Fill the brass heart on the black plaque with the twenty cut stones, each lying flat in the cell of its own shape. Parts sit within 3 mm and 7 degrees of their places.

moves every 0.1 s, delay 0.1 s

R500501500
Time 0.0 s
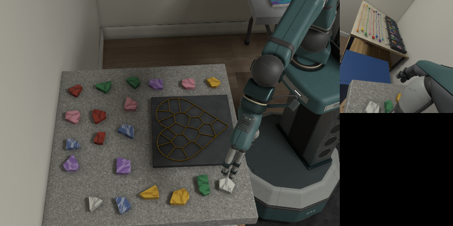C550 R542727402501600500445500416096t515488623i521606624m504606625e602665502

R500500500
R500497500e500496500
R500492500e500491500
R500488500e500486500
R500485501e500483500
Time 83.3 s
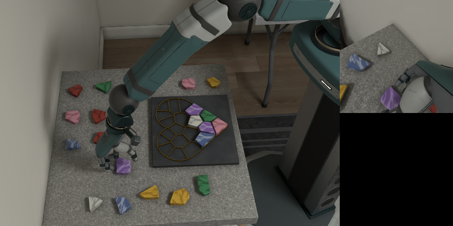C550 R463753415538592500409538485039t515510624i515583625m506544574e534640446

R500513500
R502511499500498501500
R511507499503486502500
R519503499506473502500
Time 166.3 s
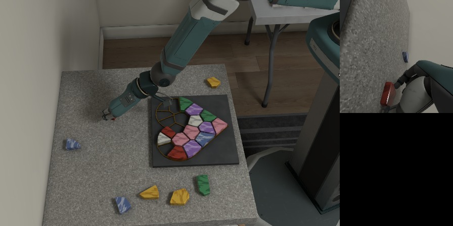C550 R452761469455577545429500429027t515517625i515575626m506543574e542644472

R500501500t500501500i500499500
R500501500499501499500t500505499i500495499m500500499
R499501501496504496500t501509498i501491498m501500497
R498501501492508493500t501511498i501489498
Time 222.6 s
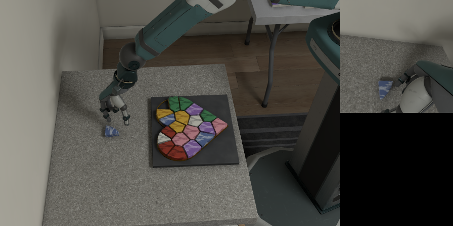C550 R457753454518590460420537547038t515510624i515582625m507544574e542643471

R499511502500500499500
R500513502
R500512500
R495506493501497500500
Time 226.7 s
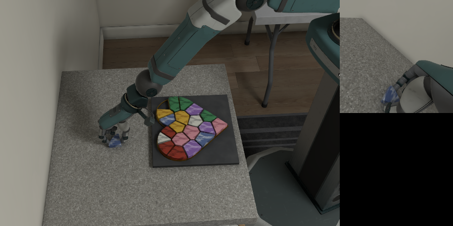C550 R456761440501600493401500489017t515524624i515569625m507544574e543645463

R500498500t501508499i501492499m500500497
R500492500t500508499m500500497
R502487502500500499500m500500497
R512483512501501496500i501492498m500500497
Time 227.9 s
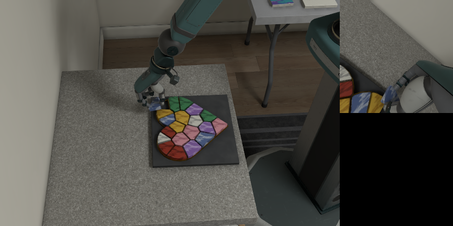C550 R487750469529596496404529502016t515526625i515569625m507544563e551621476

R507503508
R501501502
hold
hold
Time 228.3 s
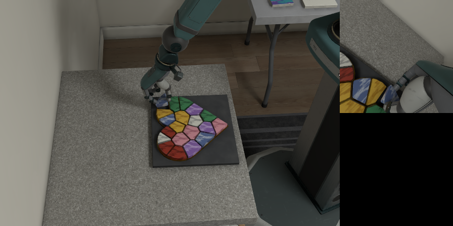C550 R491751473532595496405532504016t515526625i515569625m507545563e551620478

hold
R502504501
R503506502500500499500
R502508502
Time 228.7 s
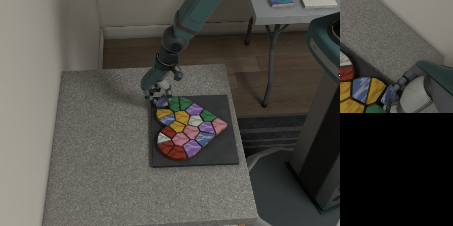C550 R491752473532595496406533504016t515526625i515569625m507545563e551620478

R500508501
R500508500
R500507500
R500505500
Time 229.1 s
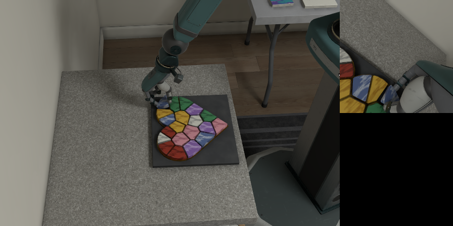C550 R491755474533594496406533504016t515526625i515569625m507545563e550622479

R499504500
R498503500
R497503499
hold
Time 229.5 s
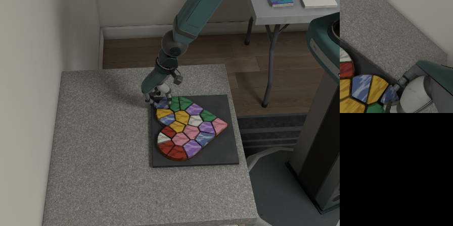C550 R491756474533594496406533504016t515525625i515568625m507545563e549624479

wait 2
Rt501506499i501496499
R499500500t500501500i500501500
R499499500t500498500i500502500
R500497501t500496500i500504500
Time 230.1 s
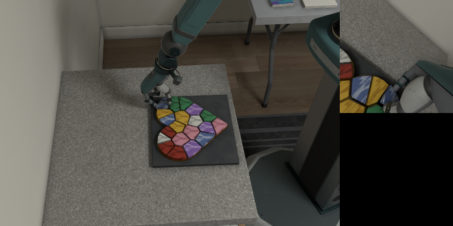C550 R490756473533594496406533504018t515524625i516569625m507545563e549624478

R500493501t500490499i500510500m500499503
R500489500t501479499i500522500m500499506
R500485500t501471499i500530499
R501483500t501473498i500527498m500500506
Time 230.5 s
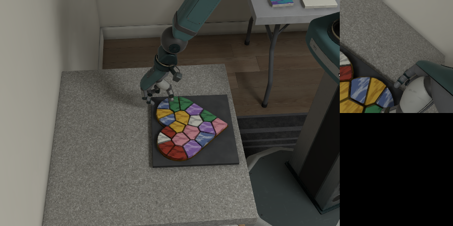C550 R490752473533594496406533504039t515510625i515584626m507544567e551622478

R500476500m499500506
R502470500500500501500
R511471500500500504500
R523474501500499507500m500500501
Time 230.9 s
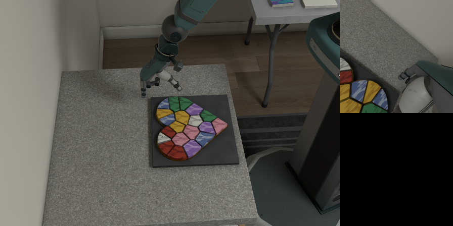C550 R491741473531595496405532504071t516488623i515606624m506544573e555615479

R534472502501498510500
R541468502501497512500
R544466502501497513500
R544466501501498513500
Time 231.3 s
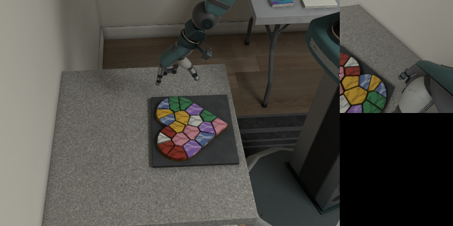C550 R505728474516599498401516502072t516488623i515606624m506544574e569600479

R538471501501498511500
R529478501501498508500
R516488501501499505500
hold
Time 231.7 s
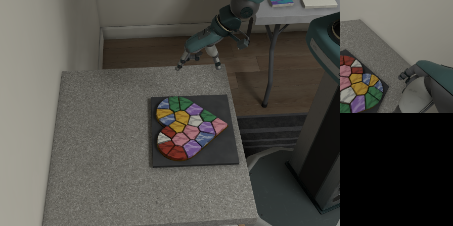C550 R519717475500600500400500499072t516488623i515606624m506544574e588588479

hold
R499502500500500499500
hold
hold
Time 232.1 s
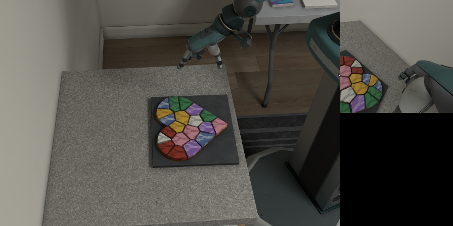C550 R519716475500600500400500499072t516488623i515606624m506544574e590587479

hold
hold
hold
hold
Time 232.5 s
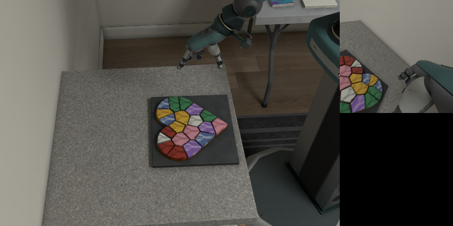C550 R519716475500600500400500499072t516488623i515606624m506544574e590587479

hold
hold
hold
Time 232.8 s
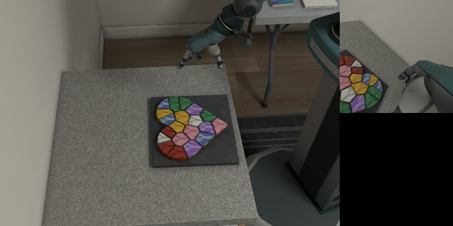C550 R519716475500600500400500499072t516488623i515606624m506544574e590587479

hold
hold
hold
hold
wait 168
done
